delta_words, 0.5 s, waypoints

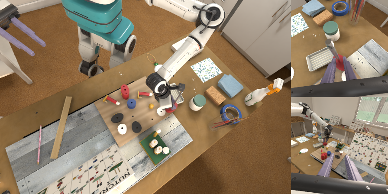R -337 464 393, 80 40 -45, -49 0 -87, 40. L 224 727 309, 50 87 4, 7 0 -100, 25. Base. Camera 801, 10 90 43, 99 -11 0

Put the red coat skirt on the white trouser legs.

R right 0 L right 2 down 3 tipaway 0 close 25 B500500500
